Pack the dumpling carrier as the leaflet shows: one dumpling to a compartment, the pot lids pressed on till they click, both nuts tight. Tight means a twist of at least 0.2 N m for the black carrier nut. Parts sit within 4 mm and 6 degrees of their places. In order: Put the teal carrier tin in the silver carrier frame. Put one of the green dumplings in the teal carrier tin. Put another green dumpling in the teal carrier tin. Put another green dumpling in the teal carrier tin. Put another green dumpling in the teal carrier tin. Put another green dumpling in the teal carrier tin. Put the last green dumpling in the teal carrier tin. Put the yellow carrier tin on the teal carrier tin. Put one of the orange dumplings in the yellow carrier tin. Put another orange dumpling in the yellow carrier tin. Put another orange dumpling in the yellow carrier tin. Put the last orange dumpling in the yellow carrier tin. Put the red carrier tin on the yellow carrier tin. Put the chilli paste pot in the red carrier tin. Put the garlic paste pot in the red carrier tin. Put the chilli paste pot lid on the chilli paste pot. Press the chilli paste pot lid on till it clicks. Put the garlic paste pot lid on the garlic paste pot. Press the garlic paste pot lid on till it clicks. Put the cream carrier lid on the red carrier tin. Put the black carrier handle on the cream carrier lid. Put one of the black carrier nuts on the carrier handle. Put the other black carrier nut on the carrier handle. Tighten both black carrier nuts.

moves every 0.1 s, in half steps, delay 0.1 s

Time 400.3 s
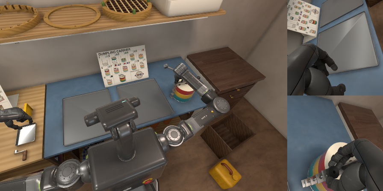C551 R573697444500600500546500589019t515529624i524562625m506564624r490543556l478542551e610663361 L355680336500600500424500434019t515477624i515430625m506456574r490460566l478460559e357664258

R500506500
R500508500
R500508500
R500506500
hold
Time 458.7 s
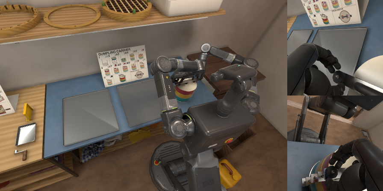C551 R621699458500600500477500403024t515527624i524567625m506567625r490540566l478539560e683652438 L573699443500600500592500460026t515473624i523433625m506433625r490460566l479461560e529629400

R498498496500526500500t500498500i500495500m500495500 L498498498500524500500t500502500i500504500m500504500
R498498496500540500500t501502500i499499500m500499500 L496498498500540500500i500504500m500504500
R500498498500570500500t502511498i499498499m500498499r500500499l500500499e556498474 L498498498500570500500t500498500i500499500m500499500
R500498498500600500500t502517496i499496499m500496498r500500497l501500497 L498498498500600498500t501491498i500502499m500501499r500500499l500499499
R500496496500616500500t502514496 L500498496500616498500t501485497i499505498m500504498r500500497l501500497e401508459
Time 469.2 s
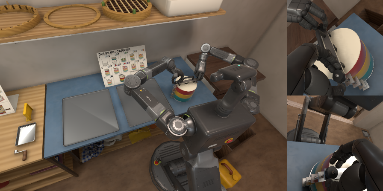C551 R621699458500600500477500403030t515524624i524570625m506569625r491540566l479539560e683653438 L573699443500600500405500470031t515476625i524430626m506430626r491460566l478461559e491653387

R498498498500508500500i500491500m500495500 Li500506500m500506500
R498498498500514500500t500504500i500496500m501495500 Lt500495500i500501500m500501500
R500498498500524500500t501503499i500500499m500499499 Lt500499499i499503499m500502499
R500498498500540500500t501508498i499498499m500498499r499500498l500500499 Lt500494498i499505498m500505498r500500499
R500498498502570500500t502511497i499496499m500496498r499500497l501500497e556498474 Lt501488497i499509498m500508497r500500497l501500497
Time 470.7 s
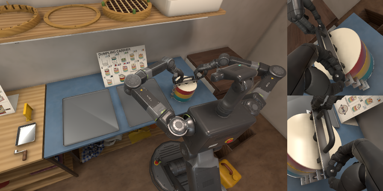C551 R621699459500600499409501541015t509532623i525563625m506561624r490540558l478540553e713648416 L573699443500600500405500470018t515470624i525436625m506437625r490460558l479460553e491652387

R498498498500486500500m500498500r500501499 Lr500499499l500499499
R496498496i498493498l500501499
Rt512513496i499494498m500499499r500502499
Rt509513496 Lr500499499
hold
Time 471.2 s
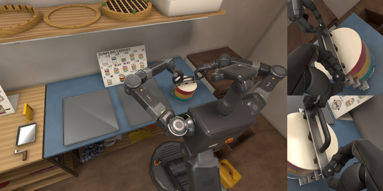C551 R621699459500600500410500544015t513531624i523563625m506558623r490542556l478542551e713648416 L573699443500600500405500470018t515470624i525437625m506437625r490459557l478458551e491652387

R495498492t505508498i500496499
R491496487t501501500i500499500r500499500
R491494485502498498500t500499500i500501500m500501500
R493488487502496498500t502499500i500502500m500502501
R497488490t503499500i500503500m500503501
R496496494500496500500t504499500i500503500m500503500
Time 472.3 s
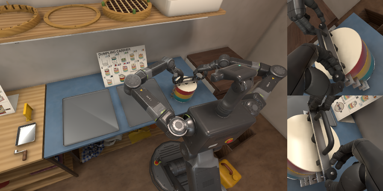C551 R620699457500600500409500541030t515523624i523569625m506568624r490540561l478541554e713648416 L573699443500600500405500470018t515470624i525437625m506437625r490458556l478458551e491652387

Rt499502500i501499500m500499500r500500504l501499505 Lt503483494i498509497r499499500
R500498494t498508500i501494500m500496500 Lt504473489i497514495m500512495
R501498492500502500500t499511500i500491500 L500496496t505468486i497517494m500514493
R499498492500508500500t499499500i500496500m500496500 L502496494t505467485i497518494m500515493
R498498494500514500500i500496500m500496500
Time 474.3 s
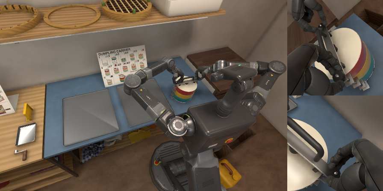C551 R620699456500600500457500590014t514531623i524556624m505565625r491541557l479541552e708642419 L573699443500600500405500470018t516469624i524436626m506437625r490457556l478458551e491651387

R504496498500514500500t506522493i498493498m500482493
R504496498500516500500 Lt503476491i498515495m499511495
R504498498500516500500r500502499e490486503
R504498498500516498500t507520493m499485494
R504498498498514498500t508519494i499495498
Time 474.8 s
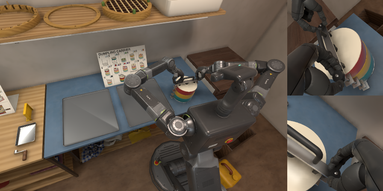C551 R620699456500600500468500595014t513531624i523555624m506565626r490542556l478542551e706640420 L573699443501600500405500470017t515469624i525436626m505437625r490457556l478458551e491651387

R504498498498514498500t508518495i499496499m499486495
R504498498500516500500t508517495i499497499
R504498498500516500500t508516495m500487495
R504498498500516500500t509515496i499498499
R504500498498514498500t503511496m499485493
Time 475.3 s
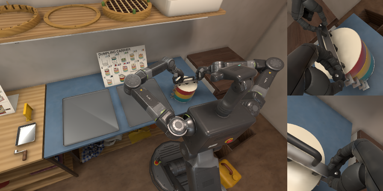C551 R619699456500600501478499598012t517533624i523555624m506565626r490543556l478542551e703638422 L573699443501600500405501470017t515468624i525436626m505437625r490457556l478458551e491651387

R506498496498514498500t498508497i500498499m498484493
R504498496498522498500t497508498
R504498496500532500500t497510497i500497499m499484493
R504500496500540498500i499497499m500486494
R504500496498540498500m500489495
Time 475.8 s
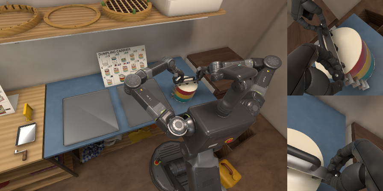C551 R620699456500600500495500600009t518534624i523552623m505562625r490543556l478542551e699636424 L574699443501600500405501470017t515468624i525436626m505436626r490457556l478458551e492651387

R504500496498530498500t499511497m500489496
Rt499510497i500501500 Lt504478492i496516494m501513495
Rt499509498m499490496
Rt499507498i501502501
Rm499491496
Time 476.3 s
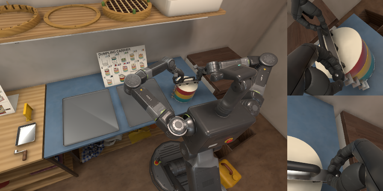C551 R620699456500600500514500599009t517533624i522552623m507562626r490543556l478542551e694634427 L574699443501600500404501470017t515468624i524435626m506436626r490457556l478458551e492651387

R500498498500500500500t499507498m499491496 L500498498500500500500
hold
Rt499508498m499490496
Rt499508498i500499500m499493498
hold
R500498498500500500500t498508498m499493498
Ri500499500m499492497
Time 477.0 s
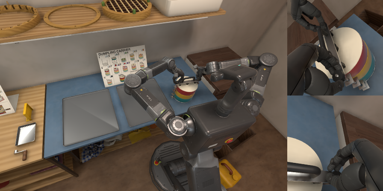C551 R619699457499600501514499599005t518536624i523552624m507561626r490543556l478542551e694634427 L574699443501600500404501470017t515468624i524436626m507436626r490457556l478458551e492652387

R500498496
Rt498507498i499499500
Ri499499500m500492497 Lt504479492i498515495m499511495
Rt498503499i500502501m500495498r500499501l500500501 Lt502490497i499507498m500505498
Rt497494500i501510501m500502499r500498503l501499504 Lt500501500i499500500m501500500
Rt497487501i501517501m500509499r500496506l501498507 Lt500501500i499499500m500499500
Rt497486501i501516501m500510499r500499505l500499504 Lt500501500i499498500m500498500
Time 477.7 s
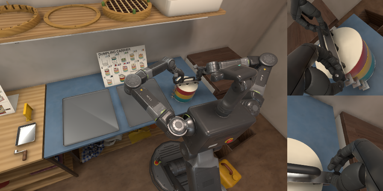C551 R619699457499600501514499599008t518536623i523557625m506561626r490542558l478541554e694634427 L574699443501600500404501470020t515470624i524434626m507435626r490457556l478458551e492652387

Rt497487501m500508500r500499504 Lt500502500i500498500m500498500
Rl500500502 L500498498t500504500i500497500m500496500
Rt500498500r500500502l500500502 Lt500506500i500495499m500494499r500500503l500501501
Rt500501500r500500502 Li500496499r500501504l501502505
Rr500500502l500499501 Li500499500m500498500r500502507l500501504
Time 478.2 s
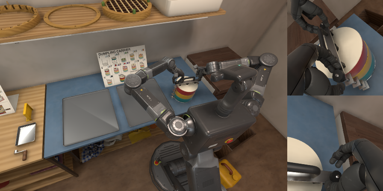C551 R619699457499600501514499599033t515522624i524570626m506570625r490540564l478540558e694634427 L574699443501600500405501470031t515475624i524429625m506430625r490458557l478459552e492652387

Rr500500502 Lm500501500r500501504l500501503
Rl501499501 Lr500499503l500500502
Lr500500502
Lr500500502l501500502
hold
Lr500500502l500500502
hold
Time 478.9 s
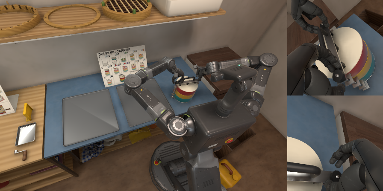C551 R619699456499600501514499599032t515523624i524570626m506570625r490540566l479539560e694634427 L574699443501600500404501470032t514477624i524429626m506430625r490459565l478460559e492652387

Lr500501501l500500501
L500498496
L500498496500500502500
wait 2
R502472496498500498500 L496470498
R504446494 L494442498
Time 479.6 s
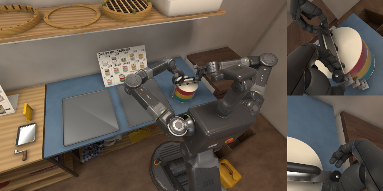C551 R619699456499600501514499599032t515523624i524570626m506570625r490540566l479539560e694634427 L574699443500600500404500470032t514477624i524429626m506430625r490460566l478460559e492651388

R504426494 L494422496
R502434494 L496432496
R500454498 L500456498e504476496
L500482500
hold
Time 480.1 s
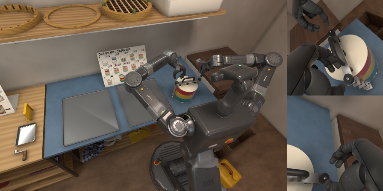C551 R620685456500600500514500599032t515523624i524570626m506570625r490540566l479539560e695630423 L573685443500600500405500470032t515477624i524429626m506430625r490460566l478460559e493646387

hold
hold
R500498496500478500500t500498500i500502500m500502500 L500498496500476500500t500502500i500498500m500498500
R502498496500454500500 L500498496500452500500
R504500496500428500500e562538470 L500498496502428500500
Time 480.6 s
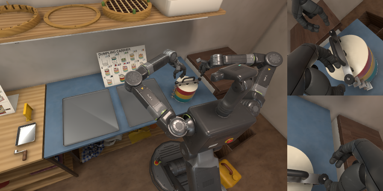C551 R620685456500600500510500599033t515523624i524571626m506571625r490540566l479539560e696630423 L573685443500600499406500466033t514477624i524429626m506429625r490460566l478460559e493644386

R504500496500414500500 L502500496502416500500e506422466
R504500498502408500500 L502500496502410500500e526404470
R504502498502408502500 L502500498500408498500t501500500
R504500498500408502500 L502500500500406498500
R502502498500404502500 L502502498500402500500e572428505
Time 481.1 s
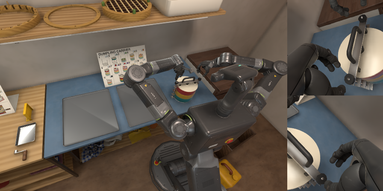C551 R621686456501600500444501583036t515521624i524572626m506572625r490540566l479539560e711641416 L574686443500600500448500414036t515479624i524427626m506428625r490460566l478460559e496626379

R502500498500402502500 L500502498500402500500
R502502498500402502500 L500502498500400500500e595444519
R502500498500400500500 L500502498500400500500
R500502498502400500500e469506534 L500500498500398500500
R500502498502414502500 L500502498500400500500
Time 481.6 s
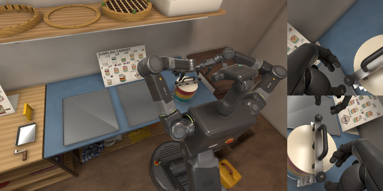C551 R622687456501600500401501516036t515521624i524572626m506572625r490540566l479539560e712648417 L574687443500600500528500404036t515478624i524427626m506428625r490460566l478460559e515612382

R500500498500430502500 L500502498500400500500e600490527
R500500498500456500500 L502502496498414500500
L502500496498432500500e552520530
R498496496 L500500496500458500500e522526528
R496496496500498500500 L498500496500480500500
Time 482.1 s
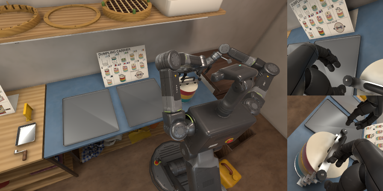C551 R623688456500600500406500466036t515521624i524572626m506572625r490540566l479539560e706649423 L575687443500600500586500449036t515478624i524427626m506428625r490460566l478460559e535611389

hold
hold
hold
R500508496500468498500t500502500i500499500 L500512498i500501500e493518514
R500518496500436498500t501506499i499497499m500498499r500500499l500500499 L498526498t500495499i499504499m500502499e488532523
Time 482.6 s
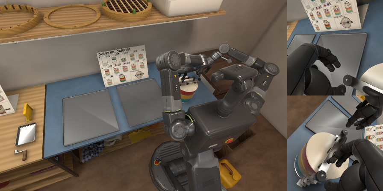C551 R622687456500600500406500465036t515521624i524572626m506572625r490540566l479539560e706649423 L575687443500600500590500457036t515478624i524427626m506428625r490460566l478460559e536613391

R498524498500412500500t500502500i500498500m500498500r500501500l501500500 L496536498t500499500i500502500m500502500e490532523
R498524498500408500500t500503500i500498500r500500499l500500499 L496534498t500496500i500503500m500502500e497524518
R498526496500406500500t500498500i500500501r500500501l500500501 L498530496t501491498i500505499m500504499r500500497l501500498e499522516
R498528494502412500500 L500526496t500500501i500501500m500501500r501500500l501501500e497526516
R500532496502440500500i500501500 L500520496t499503501i500498500m500499501r500500501e495526516
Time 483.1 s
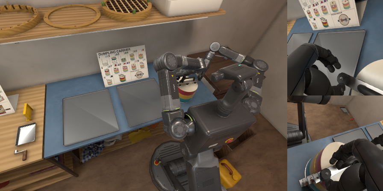C551 R623693455500600500448500415030t515525624i524570626m506571625r490540566l479539559e693651433 L574695443500600500590500457027t516473623i524432625m506431625r490460565l478460559e533619395

R500530498500470498500 L498516498m500498501e493524514
R500518498500490498500 L498508498l500500501e497516510
Lt500501500
hold
L498498496
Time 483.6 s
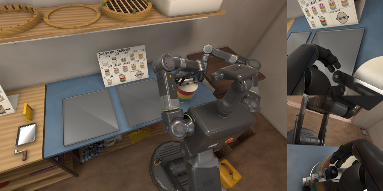C551 R623699455500600500474500403032t515523624i524571626m506570625r490540566l479539560e687653436 L575699443500600500590500457031t515476624i524430625m506430625r490460566l479461560e532623398

hold
R498498498
hold
R496498498
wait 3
R498498496500502500500i500499500 L498498498500502500500
R498496496500506500500t500504499i500497499m500498499r500500499l500500499 L498498498500506500500
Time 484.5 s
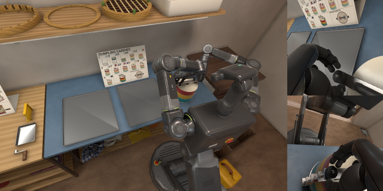C551 R622699455500600500474500403033t515523624i524571626m506570625r490540566l479539560e687653436 L575699443500600500590500457032t515476624i524430625m506430625r490460566l479461560e532623398

R500490498500516500500t500501500i500499500m500499500 L498492498500516500500
R500486498500530500500t500503500i500498500m500499500 L496486498500532500500
R500488498500550500500t500506499i500497499m500497499r500500497l500500498 L496486498500562500500
R500492496500564500500t500499500i500501500m500501500r500500501l501500500e550496472 L498492496500588500500e430494473
R500496498500572500500t500497501r500500501e557496466 L498498496500602500500e414502468
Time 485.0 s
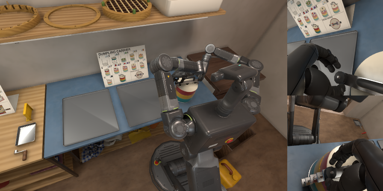C551 R623698455500600500456500410026t515527624i524568625m506569625r490540565l478539559e691653434 L574697443500600500579500439032t515476624i524430625m506430625r490460566l479461560e527622396

R498496498500574500500m500502501l500500501 L498498496500606498500
R498498498500574500500 L498498498500608498500e402526463
R498498498502574500500 L498498498500606498500
R500498498502570502500 L498498498502602498500
R500498498500568502500e543496461 L498500498500598498500e430544471
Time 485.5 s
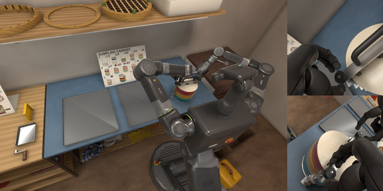C551 R623697455501600500412501453031t515524625i524570625m506569625r490540566l478539559e704653426 L574697443499600499502499400032t515476624i524430625m506430625r490460566l479461560e505626387

R498496498500564500500 L498498498500594498500
R498496498500560500500 L498498500500588498500
R498498496500560500500 L498498500500586498500e466572504
R500498496500560500500 L498498500500588498500e472606520
R498498496500560500500 L498500498500588498500e488624529
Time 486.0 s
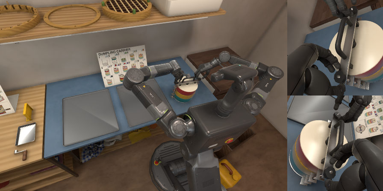C551 R623697455500600500400500505031t515524625i524570625m506570625r490540566l478539559e713652417 L574697443499600500431499428032t515476624i524430625m506430625r490460566l479461560e492638383

R498504498500554500500 L498506498500574498500e504604530
R496506498500546500500 L500508498502554498500
R498508496500528500500 L500510496502530500500
L500504496
hold
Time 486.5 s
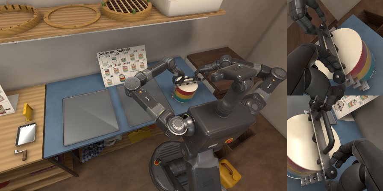C551 R622699455500600500410500544031t515524625i524570625m506570625r490540566l478539559e716651414 L574699443501600500404501473032t515476624i524430625m506430625r490460566l479461560e492658389

R498498498500500500500
hold
R498498498500502500500t500506500i500495500m500495500 Lt500495500i500504500m500505500
R498498496500504500500i500490500m500490500 Li500510500m500510500
R498498496500506500500t500506500i500495500m500495500 Lt500495500i500510500m500505500
R498498498500510500500t500500499i500494500m500495500 Lt500495500i500505500m501500500
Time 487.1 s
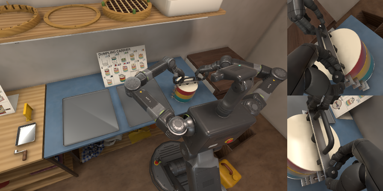C551 R622699455500600500412500547021t515527625i524563626m506564626r490540566l478539559e716651414 L575699443500600500403500474022t515473625i524436625m506436626r490460566l479461560e492658389

R498498498500518498500t501513496i499495498m500494497r500500499 Lt501494498i499501499m500504498
R498498498500528498500t503527490i498489495m499488494r500500497l501500498 Lt502481494i498507497m499511496r500500497l500499498
R500498496502536500500t505537484i497485493m499483491 Lt503475490i498512495m499515494l501500497
R500496498502540500500t506536484i497485494r500500497l501501497e494484502 Lt502475491r500500497l501500497
R498496498500542500500i497484494m499483492r500500497 Lt502475491i498513496m500514494r500500497l501499497
